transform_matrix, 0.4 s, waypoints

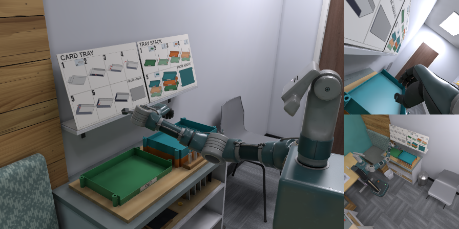R 698 -387 1027, 1 -59 -81, 0 -81 59, 27, tips 15 26 125, 21 68 125, 4 68 125, -12 69 122, -28 71 109. Base. Camera 59 750 1566, 43 -83 -36, -89 -46 0
matrix: 1.000 -0.003 0.008 0.698 0.002 -0.808 -0.589 -0.387 0.008 0.589 -0.808 1.027; gripper: 0.027; thumb: 0.015 0.026 0.125; index: 0.021 0.068 0.125; middle: 0.004 0.068 0.125; ring: -0.012 0.069 0.122; little: -0.028 0.071 0.109
base: 0.000 0.000 0.000

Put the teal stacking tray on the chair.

matrix: 1.000 -0.003 0.008 0.699 0.002 -0.808 -0.589 -0.387 0.008 0.589 -0.808 0.959; thumb: 0.015 0.027 0.124; ring: -0.012 0.070 0.122; little: -0.028 0.072 0.109
